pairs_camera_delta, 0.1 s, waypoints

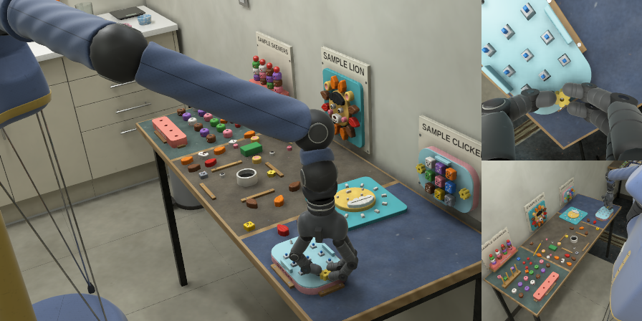R 195 262 1446, 11 88 45, 95 3 -30, 12, tips 0 -19 158, 15 10 160, -15 19 160. Base. Camera 1735, -11 -89 -45

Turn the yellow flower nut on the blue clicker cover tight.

position x=+0 y=+3 z=-1 rotation rx=+5.1 ry=+39.2 rz=+20.0 grip=-12 thumb thumb_x=+0 thumb_y=+8 thumb_z=-4 index index_x=+0 index_y=-8 index_z=-4 middle middle_x=+0 middle_y=-8 middle_z=-4 | base forward=+0 left=+0 turn_left=+0.0
